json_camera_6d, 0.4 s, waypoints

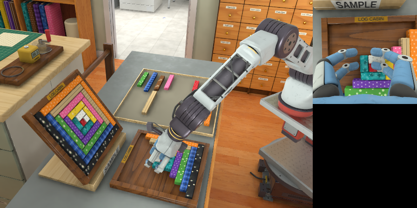R -8 191 982, -44 66 61, 28 -55 79, 27, tips 18 -23 131, 18 20 131, -18 22 131, -18 -22 131. Base. Camera 758, 2 -82 -58
{"arm": {"position": [-0.008, 0.191, 0.982], "rotation": [-0.853, -0.519, -0.056, 0.282, -0.549, 0.787], "gripper": 0.027, "thumb": [0.018, -0.023, 0.131], "index": [0.018, 0.020, 0.131], "middle": [-0.018, 0.022, 0.131], "ring": [-0.018, -0.022, 0.131]}, "base": [0.000, 0.000, 0.000]}

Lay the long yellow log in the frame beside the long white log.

{"arm": {"position": [0.005, 0.153, 0.986], "rotation": [-0.873, -0.471, -0.125, 0.189, -0.562, 0.805], "gripper": 0.038, "thumb": [0.018, -0.027, 0.131], "index": [0.018, 0.027, 0.131], "middle": [-0.018, 0.026, 0.130], "ring": [-0.018, -0.027, 0.131]}, "base": [0.000, 0.000, 0.000]}
